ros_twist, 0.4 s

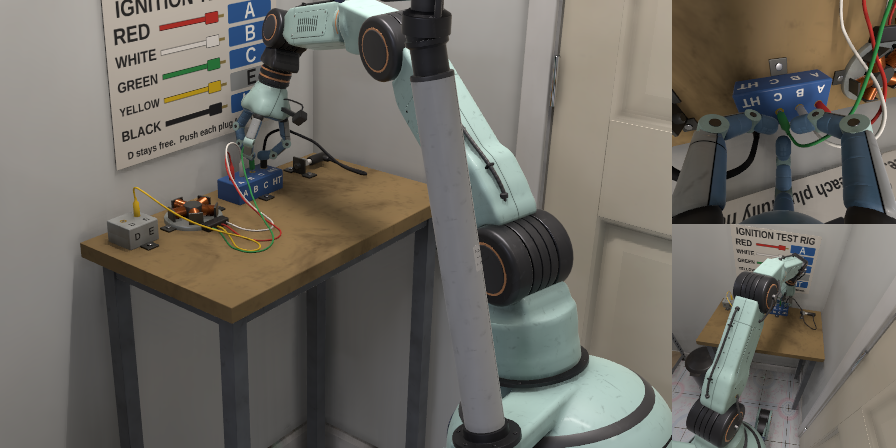R 615 -105 868, 16 24 -96, 54 79 29, 17, tips 0 -16 132, 14 8 132, -15 8 132. Base. Camera -608 1129 1480, 58 -71 -40, -77 -64 1

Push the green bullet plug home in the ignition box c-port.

twist: {linear: {x: -0.001, y: 0.000, z: 0.004}, angular: {x: -0.04, y: 0.02, z: 0.00}}
gripper: {position: 0.016}
thumb: {thumb_x: 0.000, thumb_y: 0.005, thumb_z: 0.001}
index: {index_x: -0.005, index_y: -0.003, index_z: 0.003}
middle: {middle_x: 0.007, middle_y: 0.001, middle_z: 0.000}
cmd_vel: {linear: {x: 0.000, y: 0.000}, angular: {z: 0.000}}
